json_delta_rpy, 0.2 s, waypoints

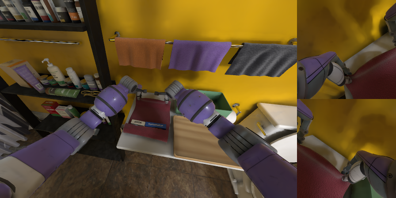R 657 -34 53, 5 0 -100, 100 0 5, 0, tips 15 36 125, 24 51 126, 7 53 127, -10 43 56. L 664 159 53, 5 0 -100, -100 -1 -5, 3, tips 15 -32 126, 24 -50 126, 7 -50 127, -10 -43 55. Base. Head 9 45. Camera 174 13 533, 70 11 -70, 16 -99 0

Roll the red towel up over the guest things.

{"right": {"position": {"x": 0.2, "y": 0.0, "z": 2.5}, "rotation": {"roll": 0.0, "pitch": 0.1, "yaw": 0.0}, "thumb": {"thumb_x": 2.2, "thumb_y": 22.2, "thumb_z": -8.1}, "index": {"index_x": -3.4, "index_y": -10.7, "index_z": -3.9}, "middle": {"middle_x": -1.2, "middle_y": -10.8, "middle_z": -6.0}, "ring": {"ring_x": 0.0, "ring_y": 0.1, "ring_z": 0.0}}, "left": {"position": {"x": -0.2, "y": 0.2, "z": 1.7}, "rotation": {"roll": 0.0, "pitch": 0.1, "yaw": 0.0}, "grip": 0.00, "thumb": {"thumb_x": 2.0, "thumb_y": -23.7, "thumb_z": -7.7}, "index": {"index_x": -3.3, "index_y": 10.8, "index_z": -4.3}, "middle": {"middle_x": -1.9, "middle_y": 11.1, "middle_z": -5.9}, "ring": {"ring_x": 0.0, "ring_y": -0.1, "ring_z": 0.0}}, "base": {"forward": 0.0, "left": -0.1, "turn_left": 0.0}, "head": {"pan": 0.1, "tilt": 0.0}}
